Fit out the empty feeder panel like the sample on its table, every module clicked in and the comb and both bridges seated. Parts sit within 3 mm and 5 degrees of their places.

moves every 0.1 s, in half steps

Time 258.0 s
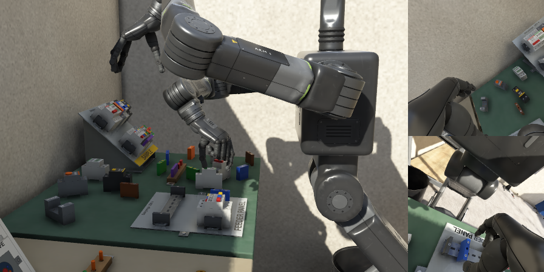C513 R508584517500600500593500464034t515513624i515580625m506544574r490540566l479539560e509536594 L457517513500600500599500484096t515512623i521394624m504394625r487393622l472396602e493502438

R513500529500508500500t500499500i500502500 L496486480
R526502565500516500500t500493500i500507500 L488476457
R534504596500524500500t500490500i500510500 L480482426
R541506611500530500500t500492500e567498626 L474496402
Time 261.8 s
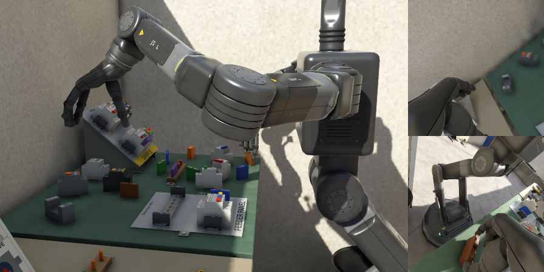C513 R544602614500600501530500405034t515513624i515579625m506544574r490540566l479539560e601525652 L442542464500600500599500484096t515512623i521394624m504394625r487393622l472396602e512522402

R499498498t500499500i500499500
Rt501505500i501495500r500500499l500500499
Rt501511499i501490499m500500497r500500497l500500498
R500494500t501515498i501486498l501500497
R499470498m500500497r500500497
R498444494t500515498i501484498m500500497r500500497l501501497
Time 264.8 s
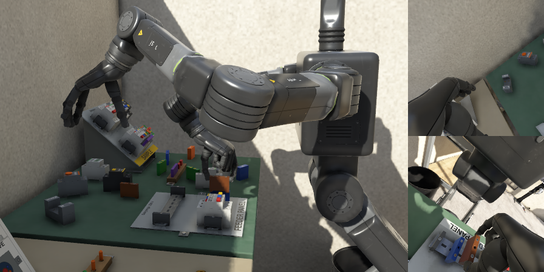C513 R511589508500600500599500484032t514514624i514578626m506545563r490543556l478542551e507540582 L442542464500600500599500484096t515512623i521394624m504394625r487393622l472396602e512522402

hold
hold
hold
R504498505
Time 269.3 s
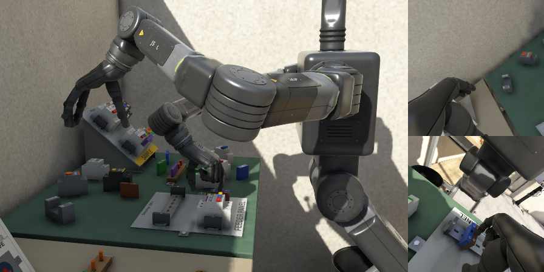C513 R502598511505600499599495485039t515509624i515583624m506544574r490540566l479539559e508544579 L442543464500600500599500484096t515512623i521394624m504394625r487393622l472396602e512522402

R501510502i499503502
R501496502
R504482505i499504501
R506468524501498506500e498474527
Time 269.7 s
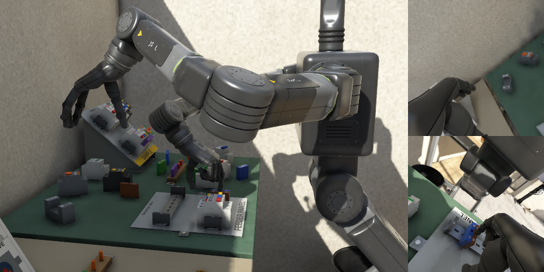C513 R501596511502600500599498485041t515509624i514586626m506544574r490540566l479539559e507543580 L441543464500600500599500484096t515512623i521394624m504394625r487393622l472396602e512522402

R507460551500496504500i500500499e501470548
R507466588501492502500e510476574
R508474616500490500500e520484594
R508478627500488500500i501499500e529486599
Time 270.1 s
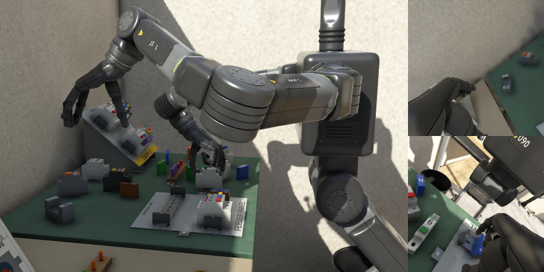C513 R502590527500600500599500490042t515508624i514586625m506544574r490540566l479539559e510538595 L442542464500600500599500484096t515512623i521394624m504394625r487393622l472396602e512522402

R508484621500488500500e534486590
R507496593500490500500
R506508565502494499500
R505510533
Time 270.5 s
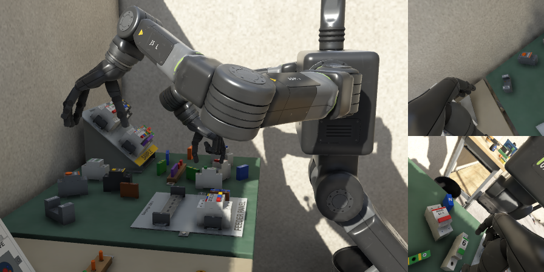C513 R504589548499600500600501497041t515508624i515585625m506544574r490540566l479539559e516536610 L442542464500600500599500484096t515512623i521394624m504394625r487393622l472396602e512522402

R503504512
hold
hold
R503498501
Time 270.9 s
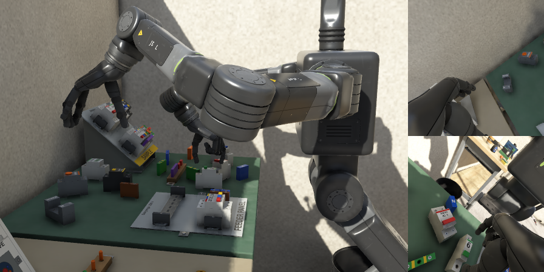C513 R504589549500600501600500497041t515508624i515585625m506544574r490540566l479539559e517537611 L442543464500600500599500484096t515512623i521394624m504394625r487393622l472396602e512522402

R503504501t500505500i500495500
R501518502497500499500
R502528504t500505500i500495500
R503526503t500504500i500495500
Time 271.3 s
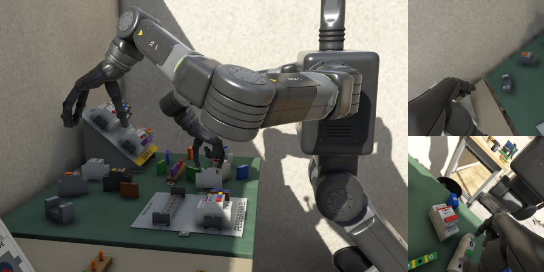C513 R504594549500600499600500497034t515513624i515580625m506544574r490540566l479539559e517539611 L442543464500600500599500484096t515512623i521394624m504394625r487393622l472396602e512522402

R503520501t500503500i500495500
R503514501t500503500i500495500
Rt500504500i500495500
Rt500504500i500495500
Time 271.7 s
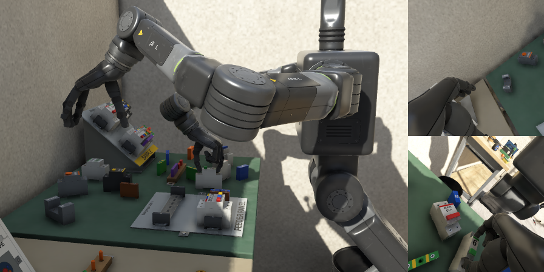C513 R504596549501600499600499497027t515517624i515575626m506544574r490540566l479539559e517541611 L442543464500600500599500484096t515512623i521394624m504394625r487393622l472396602e512522402

Rt500504500i499500500
Rt500503500i500496499
R501500502t501508499i501490498m500500498r500500498l500500498
Rt501513498i502485497m500500497r500500497l500500497
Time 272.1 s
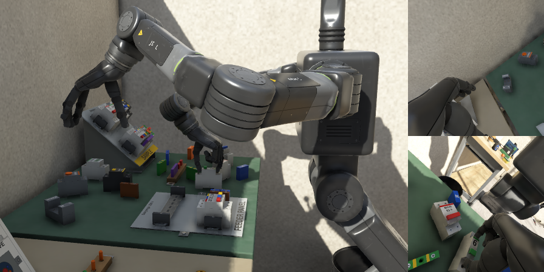C513 R504596549500600499600500497026t515518624i515574625m506544573r490540565l479539558e517541611 L442543464500600500599500484096t515512623i521394624m504394625r487393622l472396602e512522402

R503482501t501514497m500500497
R503454501t501515497i502485497m500500497r500500497l501501497e494472502
R502432495500510500500m500500497r500500497
R504428483500532500500m500500497l501501498
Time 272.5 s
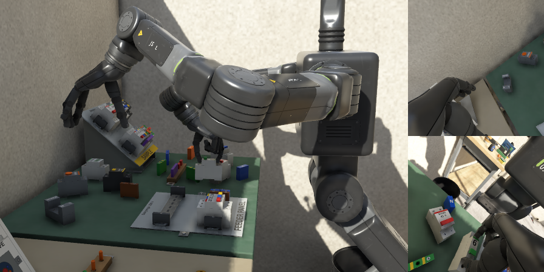C513 R504587548500600500600500491025t515518624i516573625m506544569r491540561l479540555e517536612 L442543464500600500599500484096t515512623i521394624m504394625r487393622l472396602e512522402

R505440472500550500500i501485497m500500497r499500497l500500498
R506460467500560500500
R505476465500564500500m500500497r500501497l500500498e514492522
R505482465500564500500e515490524
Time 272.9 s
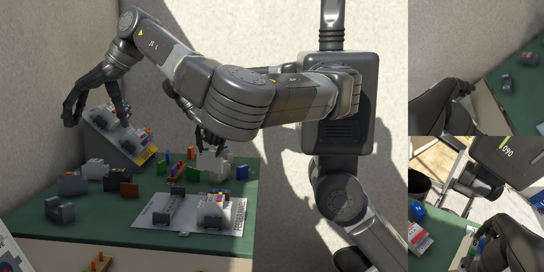C513 R504579541500600500587500450025t515518624i515573625m506544565r490541558l479540553e518533615 L442542464500600500599500484096t515512623i521394624m504394625r487393622l472396602e512522402

R505484465500564500500m500500497r500501498l500501498e515490524
R507484465498564501500e514490522
R507482465498564501500
R507484465498564501500m500501499r500501499l500501499
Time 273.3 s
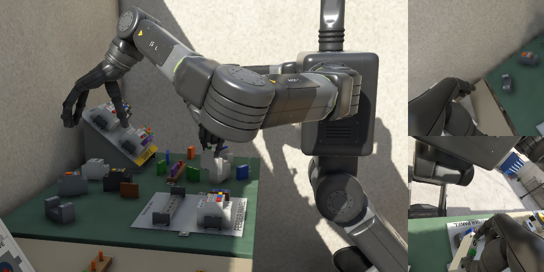C513 R505576533500600500555500417025t515518624i515573625m506544563r490541557l478541551e521531620 L442543464500600500599500484096t515512623i521394624m504394625r487393622l472396602e512522402

R505486465500566500500
R505486465500566500500
R507488465498564501500
R507488465498564501500e502464504
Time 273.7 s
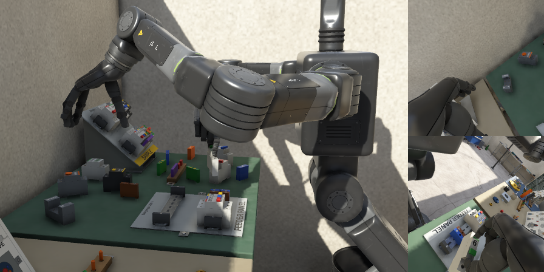C513 R506574525500600500512500401026t515518624i515573625m506545563r490542556l478542550e523527623 L442543464500600500599500484096t515512623i521394624m504394625r487393622l472396602e512522402

R505488465499566498500
R504488464499564498500
R506490463500564500500
R507490465500566500500
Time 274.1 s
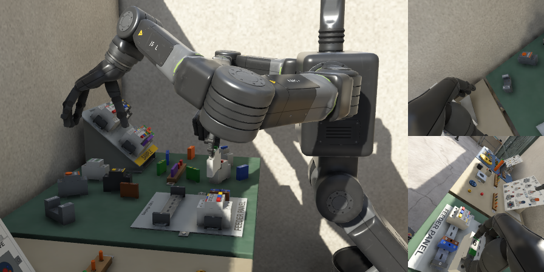C513 R506572517500600500466501406026t515518624i515573625m506545563r490542556l478542550e521519619 L442543464500600500599500484096t515512623i521394624m504394625r487393622l472396602e512522402

R507490465498566501500
R506490463498566501500
R504488464500566500500
R504488464500566500500
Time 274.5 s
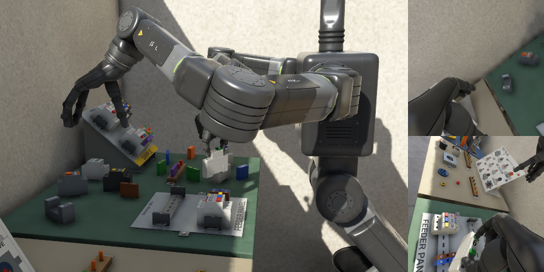C513 R507571510500600500427500432026t515519624i515573625m506545563r490542556l478542550e514516607 L442543464500600500599500484096t515512623i521394624m504394625r487393622l472396602e512522402

R506488463500566500500t500514498r499501500
R507490465500566500500
R507490465500566500500
R505492465500564500500
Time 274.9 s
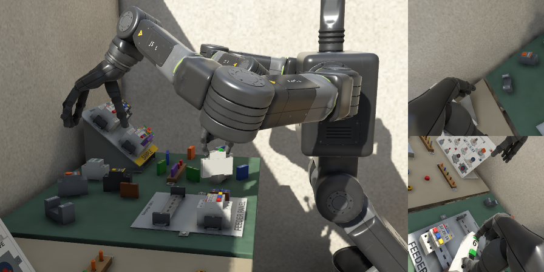C513 R508569502501600500404501473026t515518624i515573625m506545563r490543556l478542550e507514587 L442543464500600500599500484096t515512623i521394624m504394625r487393622l472396602e512522402

R505498465500564500500
R506508467501562502500
R506526473501550502500
R505542485500530500500e500520450
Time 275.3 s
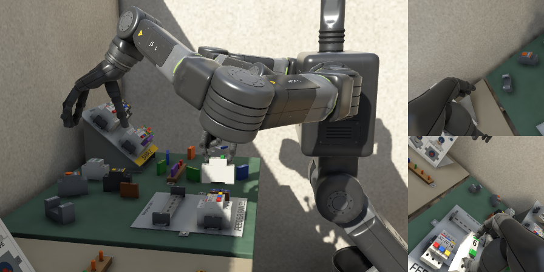C513 R508573495500600500401500512026t515518624i515573625m506545563r490543556l478542550e506515567 L442543464500600500599500484096t515512623i521394624m504394625r487393622l472396602e512522402

R502540495500514500500
R503520501
hold
hold
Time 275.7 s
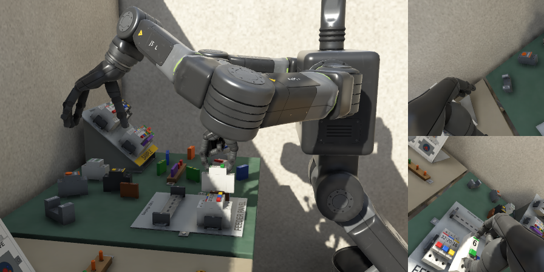C513 R508577495500600500401500516026t515518624i515573625m506545563r490543556l478542550e506518564 L442543464500600500599500484096t515512623i521394624m504394625r487393622l472396602e512522402

hold
R501500502
R499506503501500502500
R500528504e498526496
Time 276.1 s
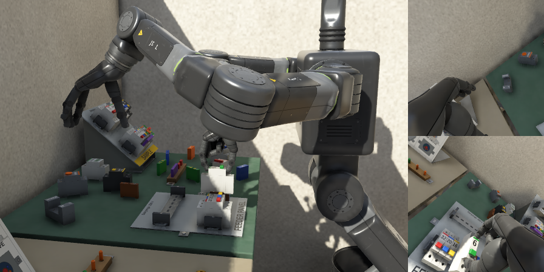C513 R508578495499600501401499516026t515518624i515573625m506545563r490543556l478542550e506518564 L442543464500600500599500484096t515512623i521394624m504394625r487393622l472396602e512522402

R502550504e497562499
R501562502e501590502
R501560502e505590502
R502544499e507566501
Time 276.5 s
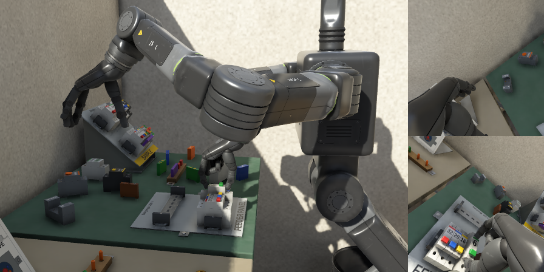C513 R508591495500600501401500516026t515518624i515573625m506545563r490543556l478542550e506534564 L442543464500600500599500484096t515512623i521394624m504394625r487393622l472396602e512522402

R504528498e506546499
R504524498e508542499
R502528499498502501500e511550500 L503498501
R501530502e513552501
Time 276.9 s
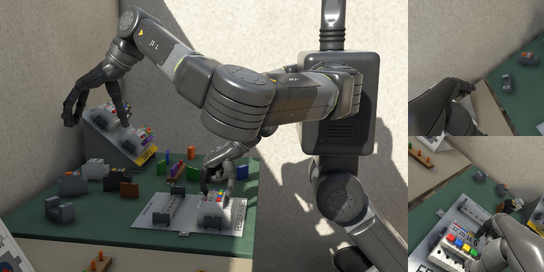C513 R508595494499600500401499516026t514518624i515573625m506545563r490543556l478542550e507543564 L442542464500600500599500484096t515512623i521394624m504394625r487393622l472396602e512522402

R502538504e514554503
R502530504502500499500e511536500
hold
R502530504
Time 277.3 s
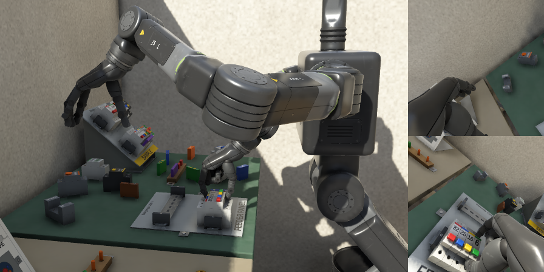C513 R508596494499600499401499517026t513518624i514572625m506545563r490543556l478542550e509549565 L442542464500600500599500484096t515512623i521394624m504394625r487393622l472396602e512522402

hold
hold
R503522503
R503512503e506520499
R503500501500500500500e507522501
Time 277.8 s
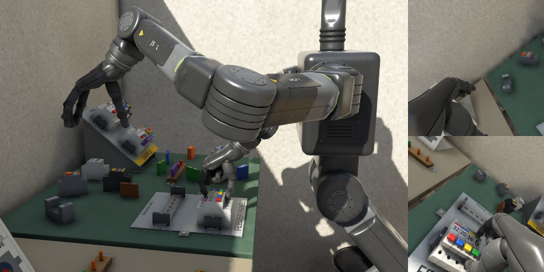C513 R508596494499600500401499517026t513518624i515572625m506545563r490543556l478542550e509550565 L442543464500600500599500484096t515512623i521394624m504394625r487393622l472396602e512522402

R503490501e504516500
R503490501e502506499
R502492499
hold
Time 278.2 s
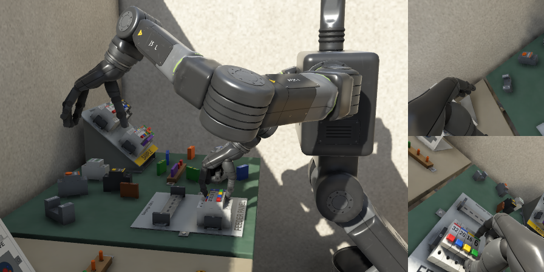C513 R508595494499600500401499517026t513518624i515572625m506545563r490543556l478542550e510552565 L442542464500600500599500484096t515512623i521394624m504394625r487393622l472396602e512522402

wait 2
R502496499t501508499i501493499
R502500499t500499500i500499500
Ri500501500
Rt500499500i500502500
Rt500498500i500502500
R503494501t500497500i500502500
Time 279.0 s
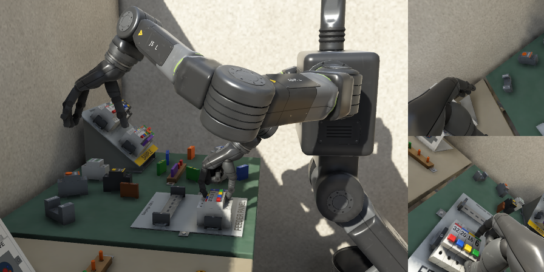C513 R508596493499600500401499517030t513515625i514575625m506545563r490543556l478542550e510552565 L442543464500600500599500484096t515512623i521394624m504394625r487393622l472396602e512522402

R502472504t501493500i500508500m500499504r500499504l500499503
R498448505t502492500i501511500m500498507e488466498
R478438516m500499508r501497504l501498506e479434513
R455446528m500500506r500499505l500499503e477412534
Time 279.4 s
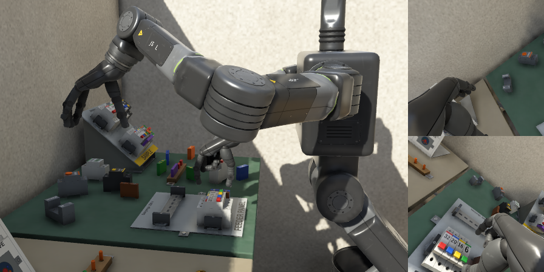C513 R504586495499600500401499517042t514507625i515586625m506543570r490540561l478540555e508545566 L442543464500600500599500484096t515512623i521394624m504394625r487393622l472396602e512522402

R426470545m500500505r500499505e484424559
R404492556500502500500r500500504l500500502e494456572
R396508562e503484573
R395514560500502500500e507494567
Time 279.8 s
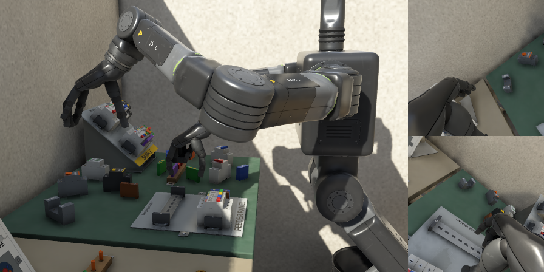C513 R484585506499600500402499518044t515506624i515586625m506543574r490540565l478540558e506535580 L442542464500600500599500484096t515512623i521394624m504394625r487393622l472396602e512522402

R395516560500502500500r500500501l501500502e509498557
R399516558498502501500e510510550
R399516558498502501500e510516539
R397520559500502500500e508512529
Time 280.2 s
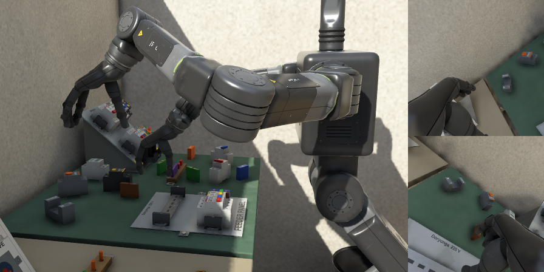C513 R462589519500600500402500519044t515506624i515586625m506543574r490540566l479540559e508536590 L442543464500600500599500484096t515512623i521394624m504394625r487393622l472396602e512522402

R402518557
R413520552501502502500l500499500
R439528537
R464532522
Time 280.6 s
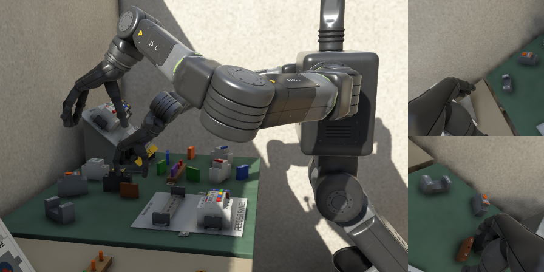C513 R446594528500600500402500520044t515506624i515587625m506543574r490540566l479539559e509538593 L442543464500600500599500484096t515512623i521394624m504394625r487393622l472396602e512522402

R486522508
hold
hold
hold
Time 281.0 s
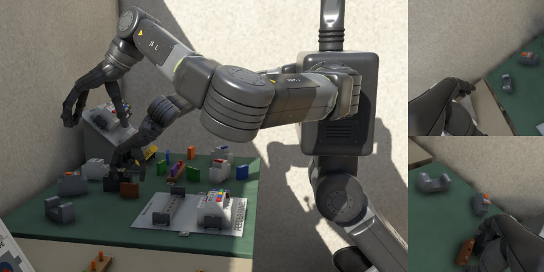C513 R444596529500600500402500520044t515506624i515587625m506543574r490540566l479539559e509540592 L442543464500600500599500484096t515512623i521394624m504394625r487393622l472396602e512522402

hold
R503510503500502500500
R503520503
R503526503499502498500
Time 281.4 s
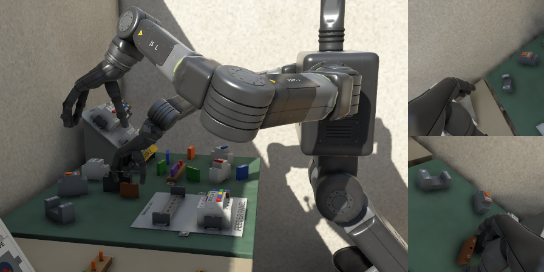C513 R445599529500600500402500521044t515506624i515587625m506543574r490540566l479539559e509541592 L442543464500600500599500484096t515512623i521394624m504394625r487393622l472396602e512522402

R503520501
R503512501
hold
hold
hold
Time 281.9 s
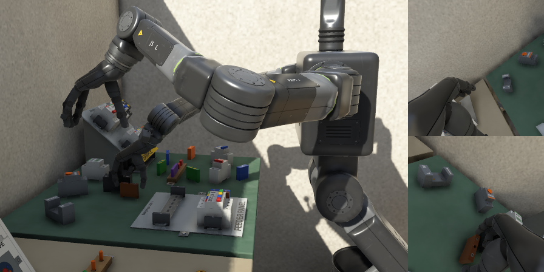C513 R445602529500600500402500521044t515506624i515587625m506543574r490540566l479539559e510543592 L442543464500600500599500484096t515512623i521394624m504394625r487393622l472396602e512522402

R501498502t500504500i499495500e500494500
R501500502499500503500e500494500
Rt500504500i500495500
Rt500504500i500495500
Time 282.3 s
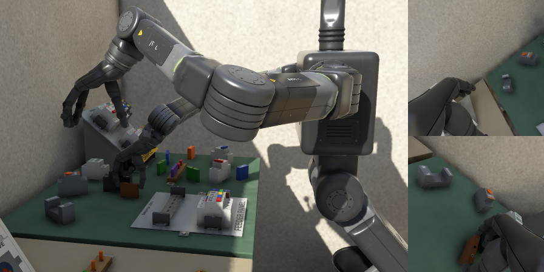C513 R444602529499600499402500521037t515510625i515581625m506543574r490540566l479539559e510542592 L442543464500600500599500484096t515512623i521394624m504394625r487393622l472396602e512522402

Ri500495500
Rt500503500i500495500
Rt501500500i500499500
Rt501506499i501494499m500500499r500500499
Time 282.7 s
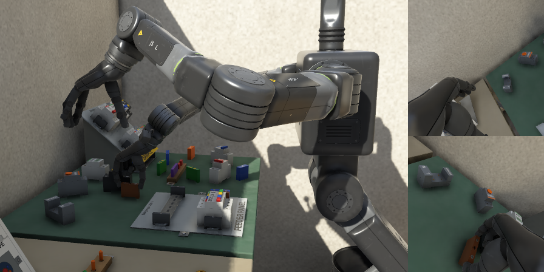C513 R445602529499600499402500521034t515511625i515578625m506543574r490540566l479539559e510542592 L442543464500600500599500484096t515512623i521394624m504394625r487393622l472396602e512522402

Rt501512499i502489499m500500497r500500497l501501498
R503494503t500515498i501486498
R503472503i501487498m500500497r500500497l501500497
R506446499t500516498i501485497m500500497r500500497l500500498
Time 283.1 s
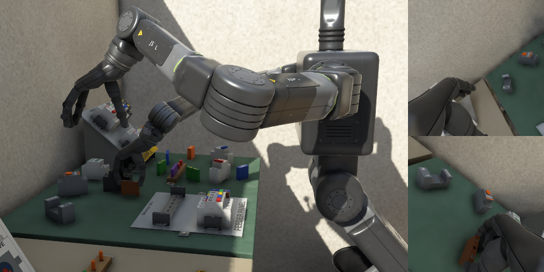C513 R445599529499600499402500522032t515513624i515577625m506543570r490540563l479539556e510541592 L442543464500600500599500484096t515512623i521394624m504394625r487393622l472396602e512522402

R527434493500498500500m500500497r500500497l500500498
R554438484m500500497r500500497l500500498
R582454474500498500500e499480507
R603470465500498500500t501515498i502485498m500500497r500501497l500501498e498486501
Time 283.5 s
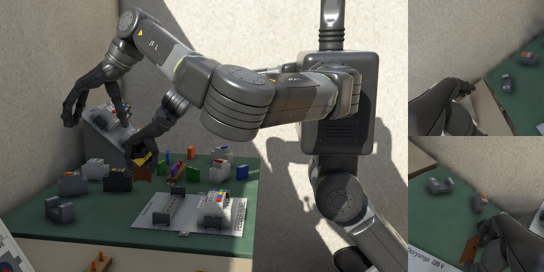C513 R457588524499600499402499520032t515513624i515577625m506543567r490540560l479539554e509536595 L442543464500600500599500484096t515512623i521394624m504394625r487393622l472396602e512522402

R614480462e497494493
R616480462502498499500m500500497l500501498e494500481
R616482462501496497500m500501498r499501498l500501498e492500477
R616482462499496498500e491502465
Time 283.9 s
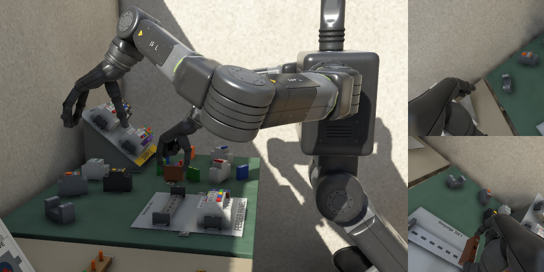C513 R481584516499600500402499518032t515513624i515577625m506544564r490541557l478541552e509535592 L442543464500600500599500484096t515512623i521394624m504394625r487393622l472396602e512522402

R616484462e489492453
R615490460500498500500m500501499r500502499e488494440
R608498463e491506437
R595508468501498497500e495520437
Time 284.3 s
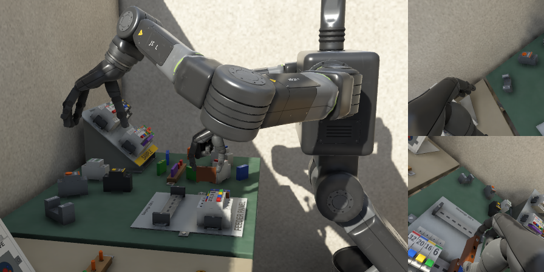C513 R503583508499600500401499517033t515513624i515577625m506545563r490543556l478541551e506535582 L442542464500600500599500484096t515512623i521394624m504394625r487393622l472396602e512522402

R565526479501498497500
R537538489
R516526497
hold
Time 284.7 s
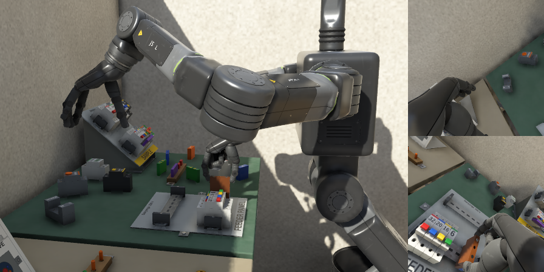C513 R510589506500600500401500516033t515513624i515577625m506545563r490543556l478541551e507540575 L442543464500600500599500484096t515512623i521394624m504394625r487393622l472396602e512522402

R501500502
hold
hold
R500500500
R497506499499502503500
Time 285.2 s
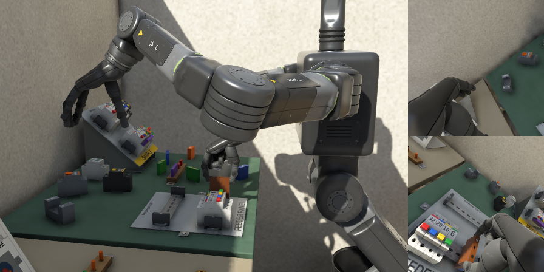C513 R510589506500600500401500516033t515513624i515577625m506545563r490543556l478541551e507540575 L442543464500600500599500484096t515512623i521394624m504394625r487393622l472396602e512522402

R500518500
R503530501e506528499
R503536501e512546503
R502534504e515552505
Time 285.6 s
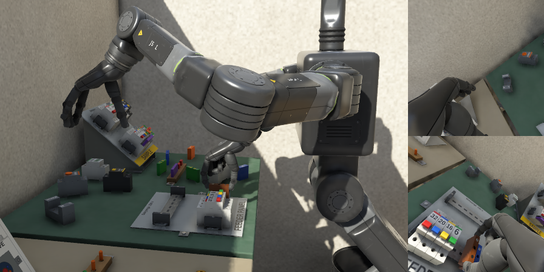C513 R510595506499600500401499517033t515513624i515577625m506545563r490543556l478541551e508546575 L442543464500600500599500484096t515512623i521394624m504394625r487393622l472396602e512522402

R502528506e511538506
R502522506
R502516504
R503514503
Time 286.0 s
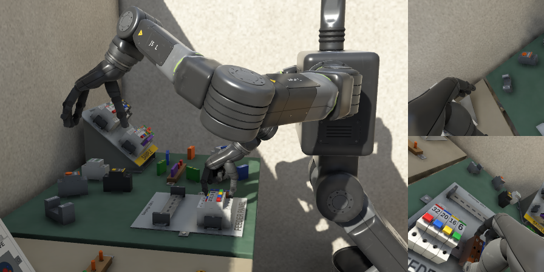C513 R510600506499600500401499517033t515513624i515577625m506545563r490543556l478541551e510552577 L442543464500600500599500484096t515512623i521394624m504394625r487393622l472396602e512522402

Rt502515498
hold
R501504502
hold
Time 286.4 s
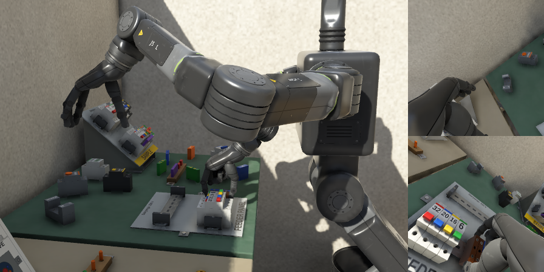C513 R510601506498600500401499517033t515513624i515577625m506545563r490543556l478541551e510552577 L442543464500600500599500484096t515512623i521394624m504394625r487393622l472396602e512522402

hold
R503502501t501508499i501492499
R503498501500498500500t500500501i500499500
Rt500499500i500501500
